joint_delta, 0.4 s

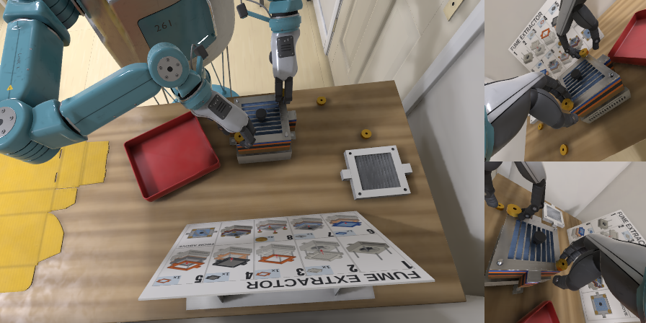R joints 97 34 -84 120 -125 77 -117, 499 -55 132, 1 0 -100, 91 42 1, 35, tips 14 23 124, 24 75 126, 7 72 125. L joints 81 43 -66 132 54 -86 54, 458 103 133, 0 0 -100, -89 45 0, 34, tips 16 -24 124, 24 -72 125, 7 -75 126. Torso joints 225. Base. Camera 782 -165 705, -35 14 -92, 55 83 -9

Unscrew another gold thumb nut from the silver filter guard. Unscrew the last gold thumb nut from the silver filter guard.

R502466497470488532549498t500500500i500496500m500499500 L500499503463527541426498t500500500i500501500m500504500 B500500500
